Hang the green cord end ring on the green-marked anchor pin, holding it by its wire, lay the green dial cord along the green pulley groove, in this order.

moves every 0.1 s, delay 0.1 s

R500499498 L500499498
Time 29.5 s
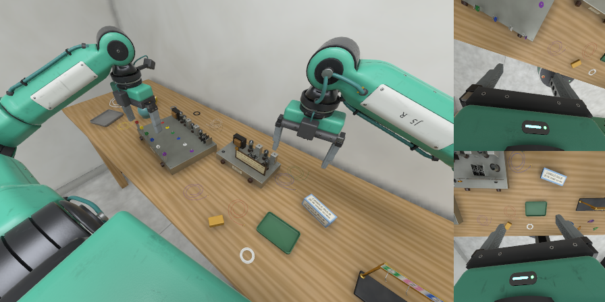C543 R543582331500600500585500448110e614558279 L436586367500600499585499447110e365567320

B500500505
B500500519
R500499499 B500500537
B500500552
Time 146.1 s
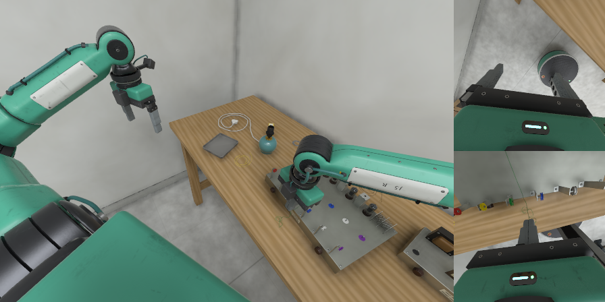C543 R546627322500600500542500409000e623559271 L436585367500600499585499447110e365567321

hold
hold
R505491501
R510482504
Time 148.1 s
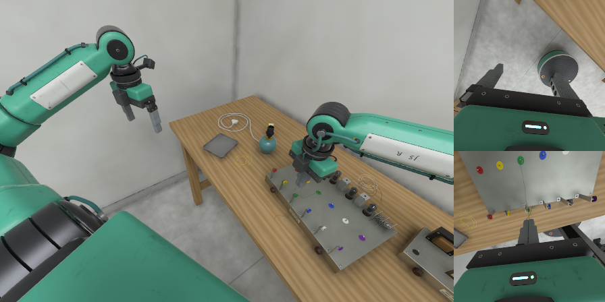C543 R552613331500600500541500409000e623552271 L436585367500600499585499447110e365567321

R490508493501500500500
R490508493
R489508493
R489508494
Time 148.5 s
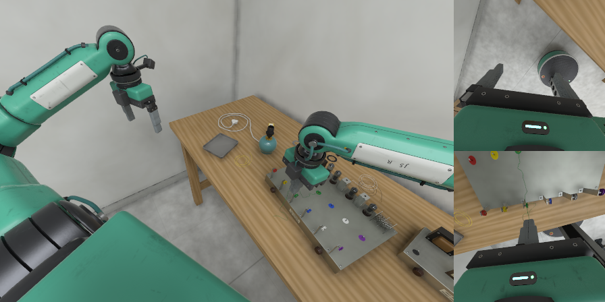C543 R547617329500600501541501409000e621554273 L436585367500600499585499447110e365567321

R490509494
R492513494
R493516495
R494518496
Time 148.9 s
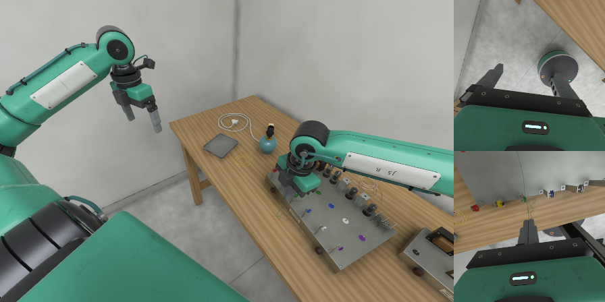C543 R543623327500600501541500409000e620557274 L436585367500600499585499447110e365567321

R495520497
R499522498
R501522499
R503519500
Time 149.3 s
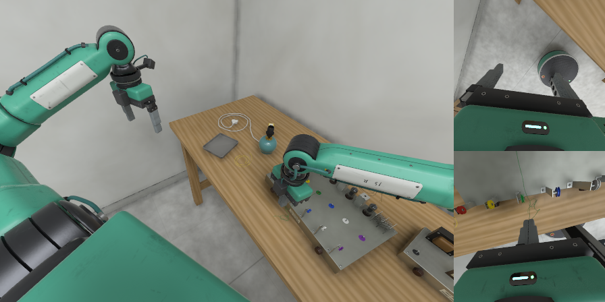C543 R542632327500600501541500409000e619563275 L436585367500600499585499447110e365567321

R505516500
R504509500
R501502499500500500540
R500499499
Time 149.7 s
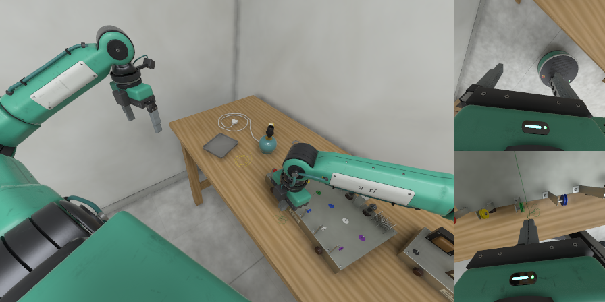C543 R543637327500600500541500409007e619565275 L436585367500600499585499447110e365567321

hold
hold
hold
hold
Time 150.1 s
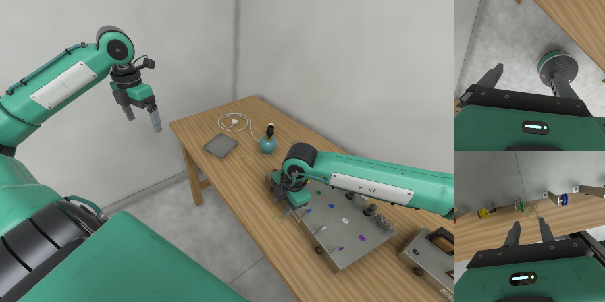C543 R544637327500600500541500409040e619565275 L436585367500600499585499447110e365567321

hold
hold
hold
hold
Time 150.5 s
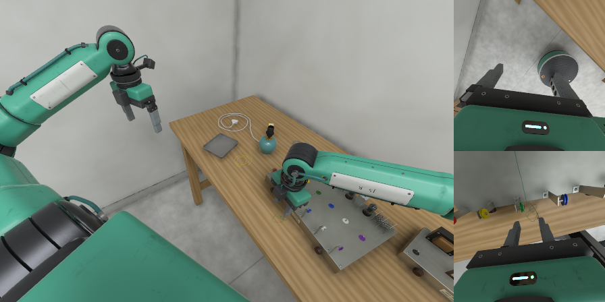C543 R544637327500600500541500409040e619565275 L436585367500600499585499447110e365567321

hold
hold
hold
hold
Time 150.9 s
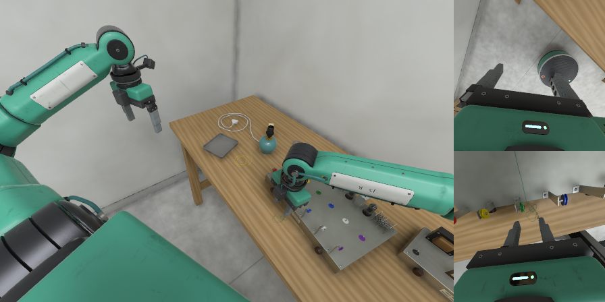C543 R544637327500600500541500409040e619565275 L436585367500600499585499447110e365567321

hold
hold
hold
hold
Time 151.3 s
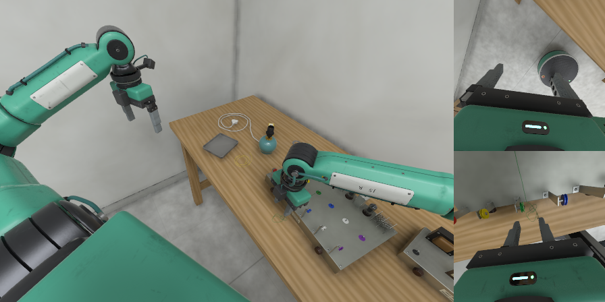C543 R544637327500600500541500409040e619565275 L436585367500600499585499447110e365567321

hold
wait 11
R498492501e497494503
R496486504e496491504
R495483506e496491504
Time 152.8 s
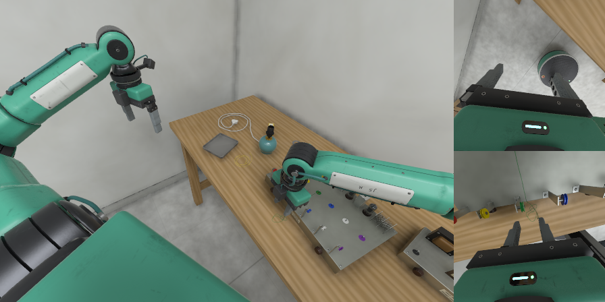C543 R543635328500600500541500409040e618563276 L436585367500600499585499447110e365567321

R495484506500500501500e494494505
R496484506e494493505
R497486504
R498492502
